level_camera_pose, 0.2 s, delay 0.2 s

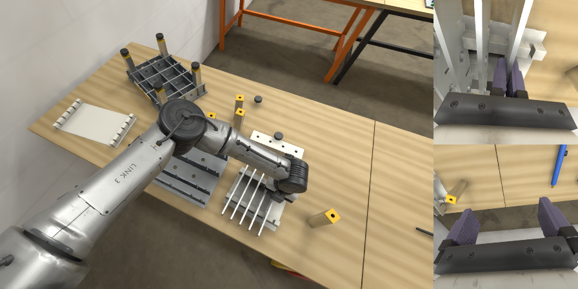R 539 394 53, 0 100 0, 92 0 -39, 94. L 206 655 178, 0 100 0, 87 0 -50, 5. Base. Head 23 60. Camera 703, 0 87 50, 100 0 0
R635598263500600500592500461094 L551664295500600500587500450005 B500500500 E500500

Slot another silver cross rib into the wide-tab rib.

L550653295500600500587500450000
